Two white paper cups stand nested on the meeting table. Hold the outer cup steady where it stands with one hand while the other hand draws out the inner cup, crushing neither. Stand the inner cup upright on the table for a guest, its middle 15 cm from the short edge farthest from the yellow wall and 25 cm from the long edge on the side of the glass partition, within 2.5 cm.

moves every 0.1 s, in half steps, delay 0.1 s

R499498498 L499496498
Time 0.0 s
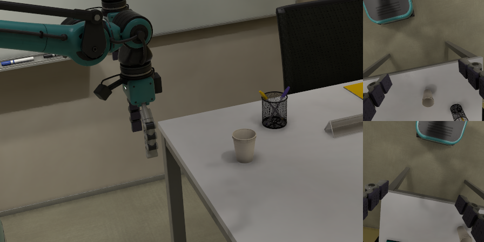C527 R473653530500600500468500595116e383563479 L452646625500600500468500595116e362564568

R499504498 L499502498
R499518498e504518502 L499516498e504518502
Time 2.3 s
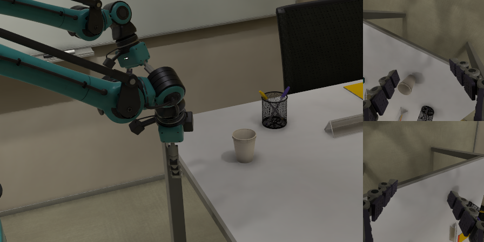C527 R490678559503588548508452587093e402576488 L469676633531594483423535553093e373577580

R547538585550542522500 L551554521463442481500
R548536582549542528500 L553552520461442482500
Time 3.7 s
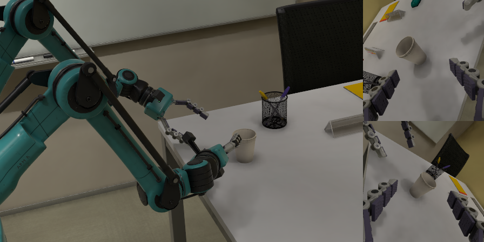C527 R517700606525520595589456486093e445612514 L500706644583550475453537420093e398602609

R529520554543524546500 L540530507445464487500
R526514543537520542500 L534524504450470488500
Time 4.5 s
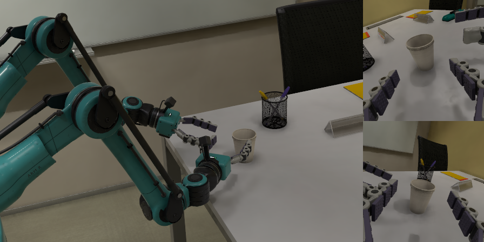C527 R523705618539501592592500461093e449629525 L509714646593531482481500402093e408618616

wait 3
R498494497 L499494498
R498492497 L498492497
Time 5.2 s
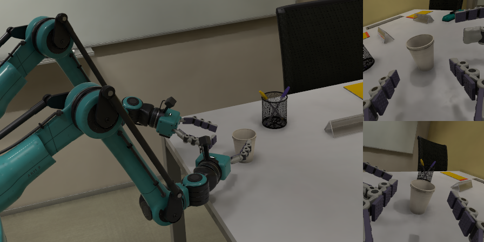C527 R523704618539500592592500461093e449629525 L509713645593531482481500402093e408618616

L500494497
hold
hold
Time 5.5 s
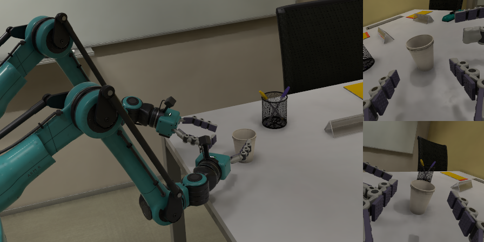C527 R523704618539500592592500461093e449629525 L509713645593531482481500402093e408618616

R511508517 L521514494
R523520540 L544532492
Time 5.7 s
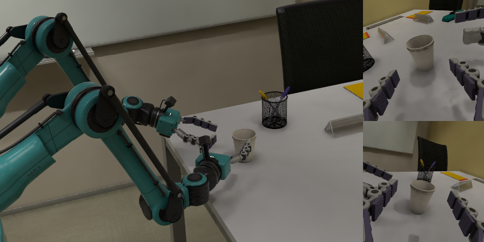C527 R523704618539500592592500461093e449629525 L510713645593531482481500402093e408618616

R538526569 L575550486
R543524583502500499492 L591552483500498500481
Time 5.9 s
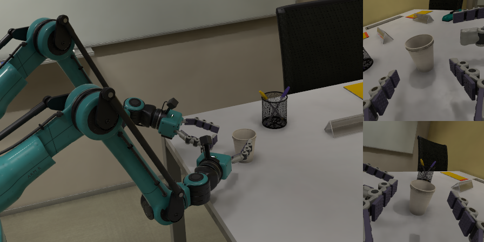C527 R525706621539500592592500461093e449632526 L512715645593531481480500402093e410620616

R539512584 L593542479
R533504576 L584530481
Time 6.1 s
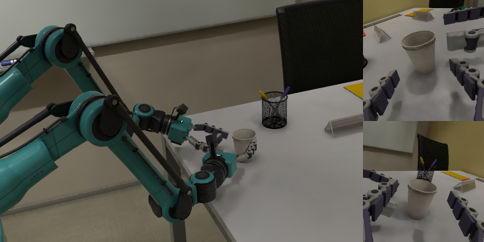C527 R529708628539500592592500461093e450637529 L520721644593531481480500402093e414626615

R524498557 L565520486
R518496539 L544512489
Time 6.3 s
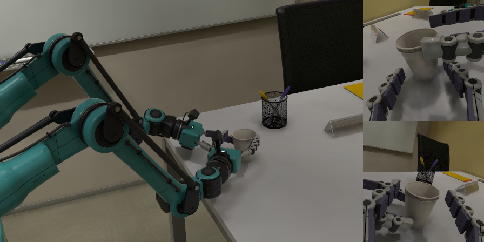C527 R532709635539500592592500461085e449642531 L528724642593531482481500402074e418631614

L524504492
R502494509
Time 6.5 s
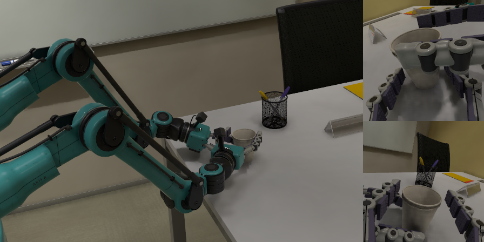C527 R534710639539500592592500461085e449645532 L532726641593531482481500402074e420634613

R500494500500500500500
R499496498
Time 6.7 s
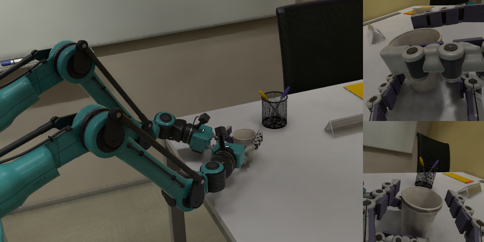C527 R534709640539500592592500461085e449645533 L534726641593531482481500402074e420634612

hold
hold
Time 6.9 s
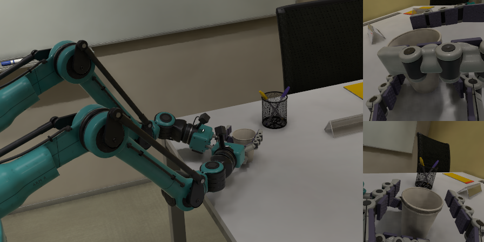C527 R534709640539500592592500461085e449645533 L534726641593531482481500402074e420634612

hold
R500498497 L499496498500500500483
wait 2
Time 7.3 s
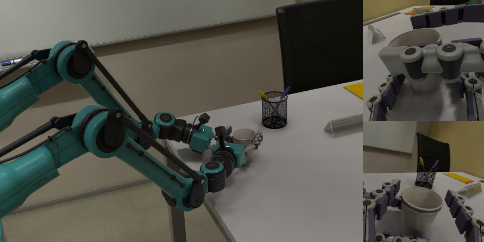C527 R534709640539500592592500461085e449645533 L534726641593531482481500402074e420634612

R499496498
hold
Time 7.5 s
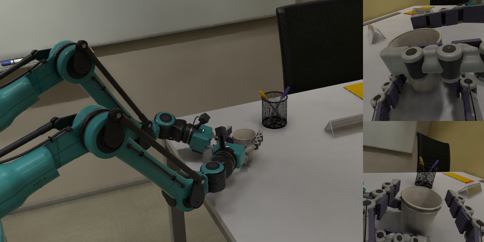C527 R534710640539500592592500461085e449646533 L534726641593531482481500402058e420634612

hold
R499496498500500500482
hold
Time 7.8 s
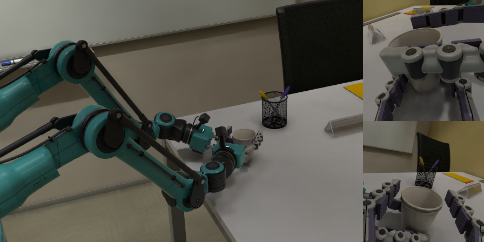C527 R534710640539500592592500461085e449646533 L534726641593531482481500402058e420635612

hold
hold
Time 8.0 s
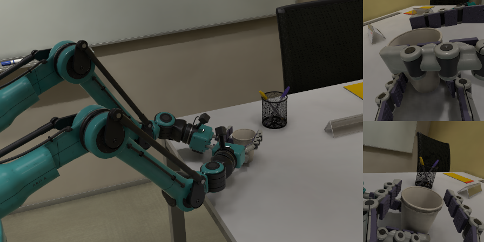C527 R534710640539500592592500461072e449646533 L534726641593531482481500402057e420635612

hold
hold
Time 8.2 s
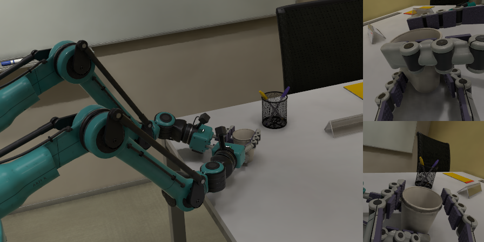C527 R534710640539500592592500461068e449646533 L534726641593531482481500402058e420635612

hold
R499492498
R498490497
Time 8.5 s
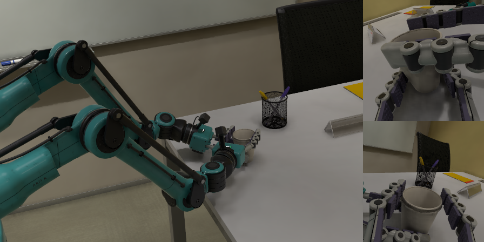C527 R534710640539500592592500461067e449646533 L534726641593531482481500402057e420635612

R498486497
R499482496
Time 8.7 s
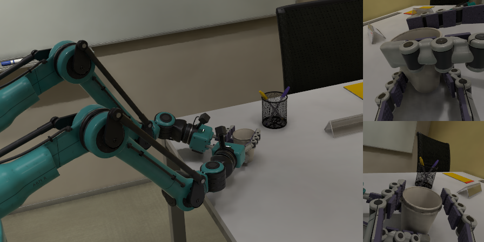C527 R534709640539500592592500461067e449645533 L534726641593531482481500402057e420634612

R500478497
R500474497
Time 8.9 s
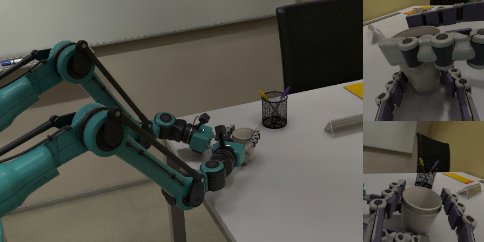C527 R534708640539500592592500461067e449644533 L534726641593531482481500402057e420634612

R499474498
R499478498
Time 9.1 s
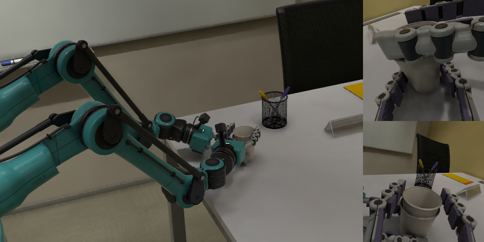C527 R534707640539500592592500461067e449643532 L534726641593531482481500402057e420634612

R499484498
hold
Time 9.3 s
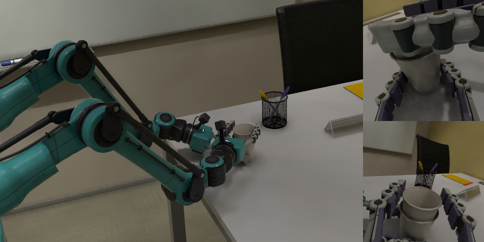C527 R534705640539500592592500461067e448641532 L534726641593531482481500402057e420635612

hold
hold
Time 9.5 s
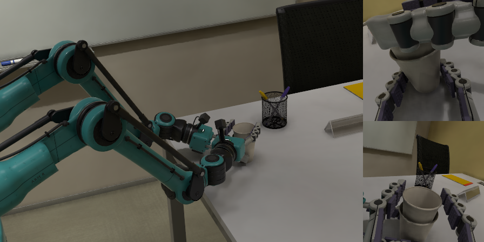C527 R534704640539500592592500461067e448641532 L534726641593531482481500402057e420635612

R499484498
R498470497 L499494498500500500496
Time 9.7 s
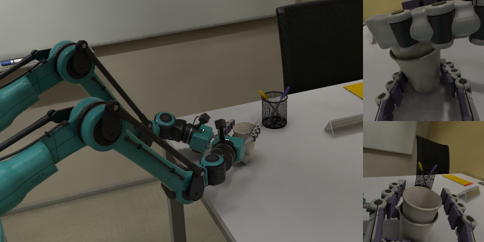C527 R534704640539500592592500461067e448641532 L534726641593531482481500402057e420635612

R498448497
R498434497
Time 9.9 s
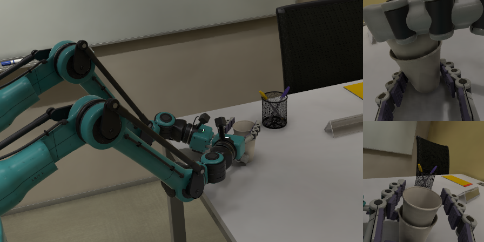C527 R534702640539500592592500461067e448639532 L534726641593531482481500402057e420634612

R499426498 L499496498
R501426494
